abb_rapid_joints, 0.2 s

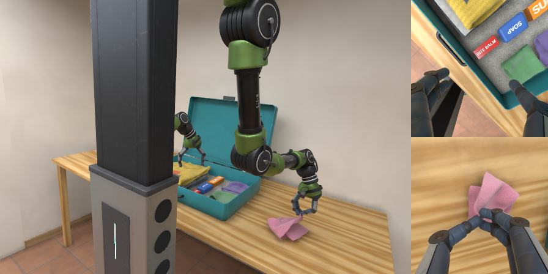R joints 15 5 81 -30 -81 -97, 471 -360 123, 1 17 -99, 9 98 17, 0, tips 0 -5 141, 12 8 144, -12 5 144. L joints 3 -18 118 29 -72 133, 400 186 225, 0 0 -100, 73 -68 0, 99, tips 0 59 146, 12 -57 146, -12 -57 146. Torso joints 827. Base. Camera -516 -509 636, 81 54 -23, 57 -82 6
T_ROB_R: MoveAbsJ [15.3,4.8,80.9,-30.0,-81.3,-96.9], vmax, fine, tool0;
T_ROB_R: g_MoveTo 0.0;
T_ROB_R: Set_thumb [0.0,-4.6,140.6];
T_ROB_R: Set_index [11.5,8.0,143.9];
T_ROB_R: Set_middle [-11.5,5.3,143.9];
T_ROB_L: MoveAbsJ [3.0,-17.5,118.4,29.0,-72.5,132.5], vmax, fine, tool0;
T_ROB_L: g_MoveTo 99.4;
T_ROB_L: Set_thumb [0.0,59.1,145.6];
T_ROB_L: Set_index [11.5,-57.5,146.4];
T_ROB_L: Set_middle [-11.5,-57.4,146.4];
Set_torso [827.5];
Set_base [0.0,0.0,0.0];

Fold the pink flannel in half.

T_ROB_R: MoveAbsJ [12.2,4.0,82.0,-30.0,-83.0,-94.4], vmax, fine, tool0;
T_ROB_R: Set_thumb [0.0,15.1,128.5];
T_ROB_R: Set_index [11.5,-9.8,135.6];
T_ROB_R: Set_middle [-11.5,-11.0,135.4];
T_ROB_L: MoveAbsJ [7.6,-17.2,118.1,30.9,-74.8,128.4], vmax, fine, tool0;
T_ROB_L: g_MoveTo 100.0;
T_ROB_L: Set_thumb [0.0,59.3,145.6];
T_ROB_L: Set_index [11.5,-57.8,146.3];
T_ROB_L: Set_middle [-11.5,-57.8,146.4];
Set_base [-0.2,-14.3,0.0];
